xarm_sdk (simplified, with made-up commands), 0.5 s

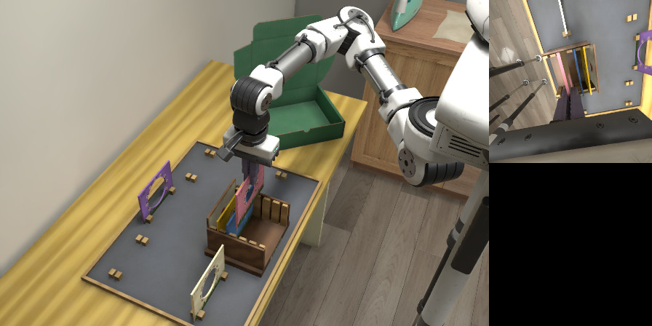R 573 154 235, 0 0 -100, 100 10 0, 4. Base. Camera 167 854 1052, 37 -62 -69, -85 -52 0
arm.set_servo_cartesian([573.4, 153.7, 234.7, -179.9, -0.1, 95.7])
arm.set_gripper_position(29)
base.move(0.0, 0.0, 0.0)

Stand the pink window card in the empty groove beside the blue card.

arm.set_servo_cartesian([574.3, 152.7, 195.8, -179.9, -0.1, 95.7])
arm.set_gripper_position(0)
